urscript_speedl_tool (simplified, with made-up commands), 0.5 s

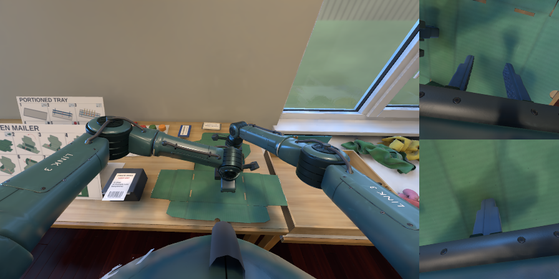R 81 560 472, -17 99 3, 6 -2 100, 0. L 65 510 326, 3 96 29, -5 29 -95, 48. Base. Camera 576, 0 66 75, 100 0 0

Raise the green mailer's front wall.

right: speedl(in_tool([0.000, 0.000, 0.000, 0.00, 0.00, 0.00]), a=5)
right: rq_move(255)
left: speedl(in_tool([-0.001, -0.003, 0.029, 0.13, -0.01, 0.01]), a=5)
left: rq_move(143)
set_base([-0.001, 0.000, 0.000])
